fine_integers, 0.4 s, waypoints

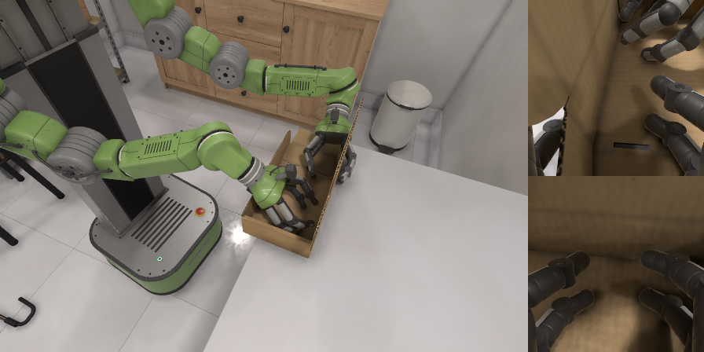R 629 30 810, 75 21 -63, 26 -96 0, 39, tips 18 -28 146, 18 28 146, -18 28 146, -18 -28 146. L 627 156 815, 29 -87 -41, -96 -24 -16, 54, tips 18 35 147, 18 -35 147, -18 -35 147, -18 34 147. Base. Camera 716 -317 1383, -30 53 -79, 86 52 2
62938,2978,80961,-27137,-3623,-12851,3943,1835,-2773,14646,1842,2770,14644,-1842,2816,14568,-1842,-2768,14593,62668,15572,81506,17032,-14680,12547,5361,1842,3489,14663,1842,-3472,14665,-1842,-3506,14694,-1842,3374,14677,0,0,0

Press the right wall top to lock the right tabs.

62968,2899,78942,-27257,-3655,-12663,3994,1835,-2828,14642,1842,2780,14638,-1842,2770,14631,-1842,-2819,14652,62894,15472,81334,17183,-14605,12094,5322,1842,3482,14663,1842,-3475,14613,-1842,-3499,14595,-1842,4515,14802,-1,-7,0
